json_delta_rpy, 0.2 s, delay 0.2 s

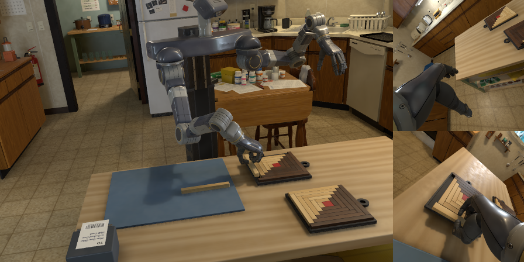R 564 -98 35, -5 1 -100, 30 95 0, 4, tips 18 33 106, 18 60 108, 7 44 66, -10 41 59, -21 41 53. L 393 432 284, 0 0 -100, -100 0 0, 96, tips 15 12 123, 21 -106 124, 4 -106 125, -13 -107 122, -28 -104 102. Base. Camera 1614 -761 696, -85 36 -38, 42 90 -8

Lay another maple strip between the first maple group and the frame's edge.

{"right": {"position": {"x": 3.1, "y": 3.3, "z": -0.8}, "grip": 0.00}}
